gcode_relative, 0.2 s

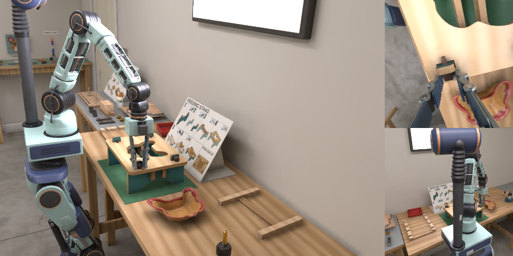R 272 -358 144, -2 -7 -100, 100 4 -2, 30. Base. Camera -117 -1569 768, 42 84 -35, 90 -44 4

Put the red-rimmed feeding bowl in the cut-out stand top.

G91 G1 X0.0 Y0.0 Z0.0 A0.0 B0.0 C0.0 S40.0
